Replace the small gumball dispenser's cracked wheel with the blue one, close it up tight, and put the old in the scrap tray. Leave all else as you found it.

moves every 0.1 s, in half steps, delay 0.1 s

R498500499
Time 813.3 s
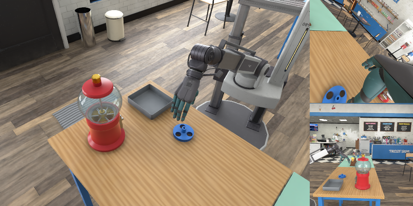C542 R537658412500600500450500413093t515490622i521603619m504605623r487605619l472601598e564619452

R498498499
R500494500e502492501
R500486500
R498478499e499480497
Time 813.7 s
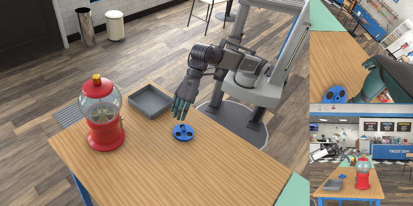C542 R537656412500600500450500413093t515490622i521603619m504605623r487605619l472601598e564618453

R498472499e498472499
R498464499e500462500
R498458499e501456498
R500452500e500452500
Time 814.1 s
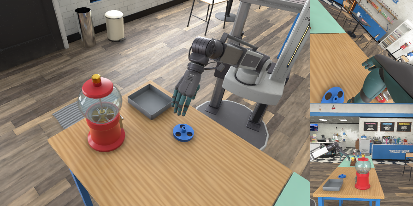C542 R537648412500600500450500413093t515490622i521603619m504605623r487605619l472601598e564610452

R500446500e500448500
R498446499e498446499
R498448499e498450499
R500458500e500458500
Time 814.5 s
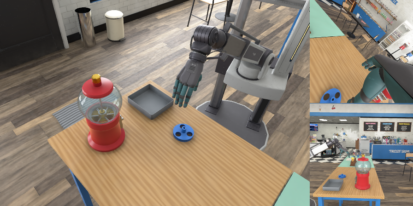C542 R537636412500600500450500413093t515490622i521603619m504605623r487605619l472601598e564598452

R500462500e500460500
R498460499e500458500
R498454499e498454499
R498454499e500454500
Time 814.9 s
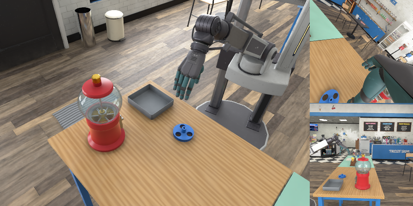C542 R537627412500600500450500413093t515490622i521603619m504605623r487605619l472601598e564589452

R498464499e499464497
R498464499e501462498
R500458500e500456500
R500454500e500454500
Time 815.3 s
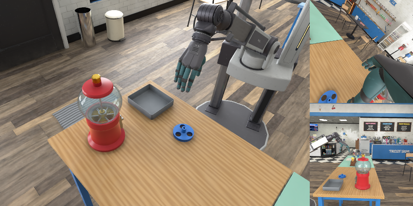C542 R537618412500600500450500413093t515490622i521603619m504605623r487605619l472601598e564580452

R498454499e500454500
R498462499e498462499
R498462499e500460500
R498456499e500456500
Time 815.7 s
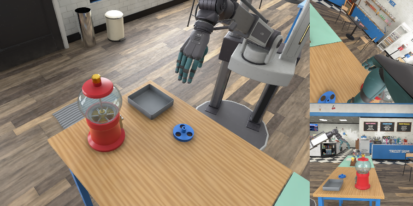C542 R537610412500600500450500413093t515490622i521603619m504605623r487605619l472601598e564573452

R498462499e501460498
R500462500e500462500
R500458500e500458500
R498454499e500454500
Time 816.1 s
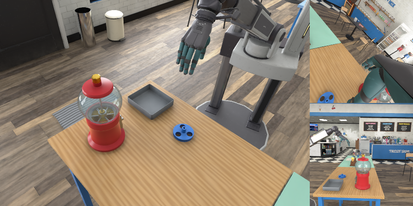C542 R537600412500600500450500413093t515490622i521603619m504605623r487605619l472601598e564561452

R498460499e498460499
R498460499e500460500
R498466499e500464500
R498464499e500462500
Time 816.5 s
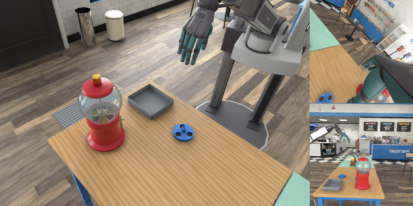C542 R537592412500600500450500413093t515490622i521603619m504605623r487605619l472601598e564554452

R498458499e500458500
R498460499e499462497
R500466500e500464500
R500462500e500460500
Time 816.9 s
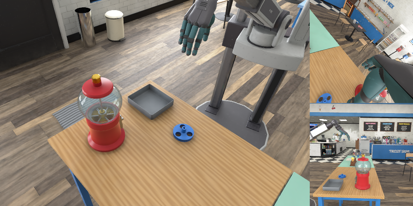C542 R537583412500600500450500413093t515490622i521603619m504605623r487605619l472601598e564546452

R498460499e501458498
R498464499e500462500
R498472499e500470500
R498480499
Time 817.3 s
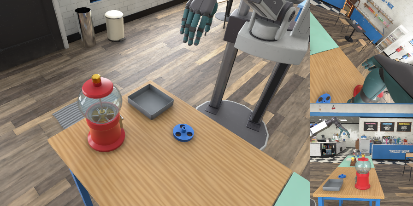C542 R537575412500600500450500413093t515490622i521603619m504605623r487605619l472601598e564537452

R498486499
hold
hold
hold
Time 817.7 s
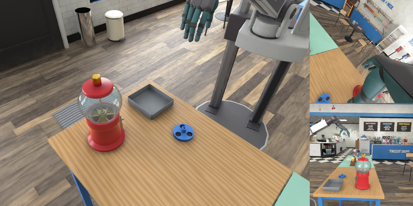C542 R537573412500600500450500413093t515490622i521603619m504605623r487605619l472601598e564534452

B502500500
B510501500
B521503500
B533505501
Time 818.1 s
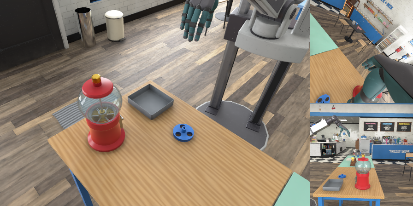C542 R535572408500600500450500413093t515490622i521603619m504605623r487605619l472601598e562534448

B544507501
B552508501
B555508501
B556508501
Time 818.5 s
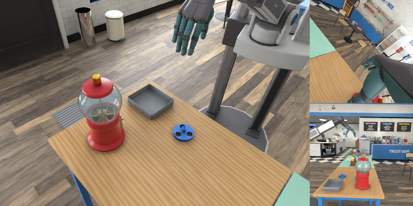C542 R529573389500600500451500413093t515490622i521603619m504605623r487605619l472601598e557534433

B554507500
B549507500
R499498502 B541506501
B531504501
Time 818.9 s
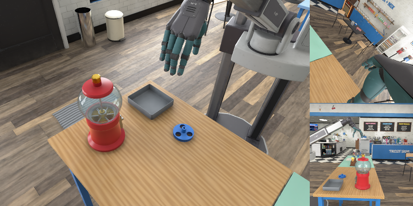C542 R520573366500600500451500413093t515490622i521603619m504605623r487605619l472601598e547534407

B519502500
hold
hold
B500500500
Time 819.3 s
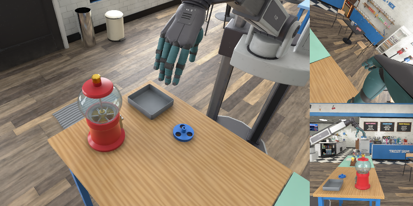C542 R518573362500600500451500413093t515490622i521603619m504605623r487605619l472601598e545534403

hold
Ri501500500r500490503l500497501
Ri502500500m501500500r500466500l501481506
Ri502500500m502500500r502439482l505453501
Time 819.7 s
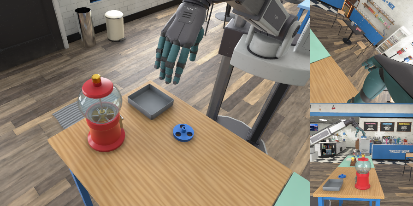C542 R518573362500600500451500413093t515490622i522603619m504605623r487592622l472596601e545534403

Rm502500500r503440460l509439479
Rr505465464l509453470
Rr503488479l507478475
Rr500497494l503494486
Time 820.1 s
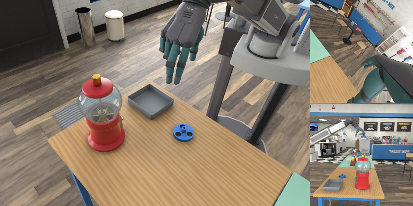C542 R518573362500600500451500413093t515490622i523603619m506605623r491534585l481534578e545534403

Rt500501500m500499500r500497493l502498493
R483508511500512500500t500504500i500497501m500496500
R464518526500530500500t500508500i500493502m500493500
R446526541500546500500t500510500i500491503m500490500
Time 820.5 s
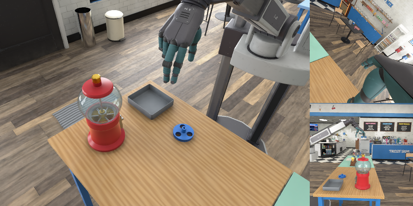C542 R516574364500600500445500417093t515493622i523602620m506603623r491531579l482532571e545535403

R434532553500558500500t500511500i500492502m500489500
R429536557500562500500t500511500i500493502m500489500
R429536557502562501500t500511500i500493501m500489500
R429536557502562501500t500509500i500491501m500489500
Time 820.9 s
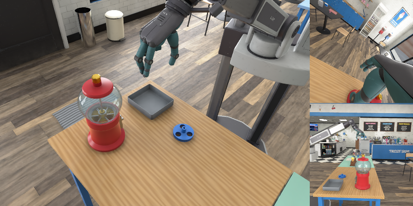C542 R502581375501600500415500447070t515506622i523592622m506589623r491531579l482532570e541541407

R428534555502564501500t500507500i500490501m500489500
R427536557502564501500t500505500i500489500m500495500
R428536558502564501500t500505500i500491500m500495500
R428536558502564501500t500505500
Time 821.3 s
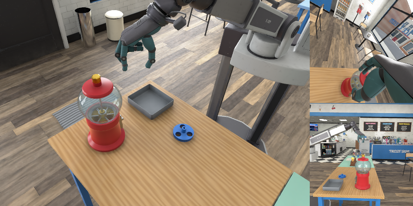C542 R485590390501600500400501498047t515516622i523578623m506578623r491531579l482532570e531549408

R428534555502562501500t500506499i500499500m500492499r500500498l500500499
R428534555502562501500t500495500i500499500m500499500r500500499l500501500
R429536557502564501500t500497500
R428536558502564501500t500501500
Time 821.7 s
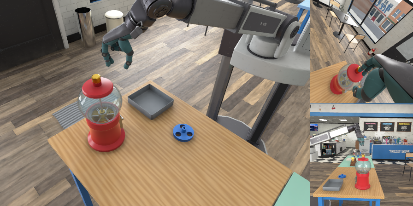C542 R469598402500600500410500544044t515516622i523575623m506574623r491531578l482532570e516555407

R428534555502562501500t500504500l500500501
R438530548502554501500t501513497i500493499m500493498r500500498l501500500
R453524536500542500500t500502500i501500500m501500500r500500499l500500501
R474514521501524498500i500501500m500501500
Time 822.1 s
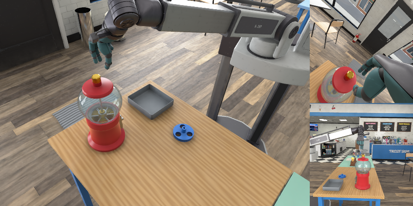C542 R457603412500600500432500574033t516524621i523572623m506572622r491531578l482532570e502559406

R490504508l500500501
R497500501502502501500
R501500498
Rt500499500
